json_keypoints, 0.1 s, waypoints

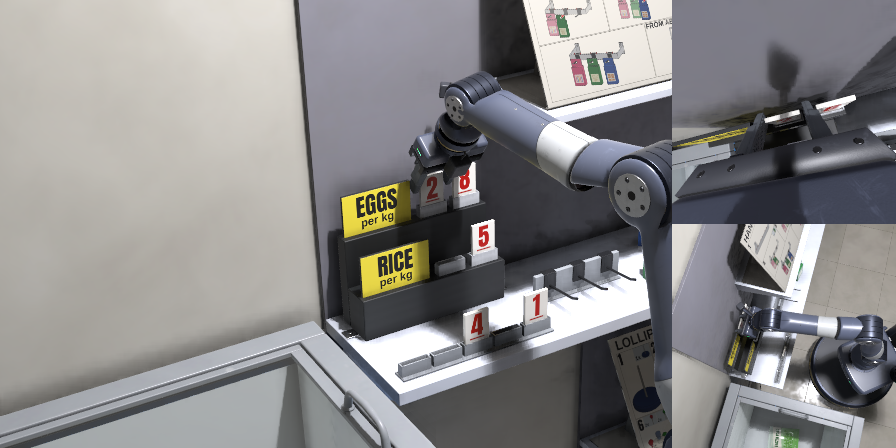R 574 -300 220, 47 -38 -80, -61 -79 1, 52. Base. Camera -35 1196 914, 42 -80 -43, -90 -44 -7
{"arm": {"points": [516.8, -255.0, 315.9, 595.6, -272.0, 220.1, 551.4, -328.6, 220.7]}, "base": [0.0, 0.0, 0.000]}

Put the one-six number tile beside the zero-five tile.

{"arm": {"points": [499.1, -242.3, 336.7, 578.3, -258.7, 240.9, 533.0, -315.8, 240.9]}, "base": [0.1, -0.1, 0.000]}
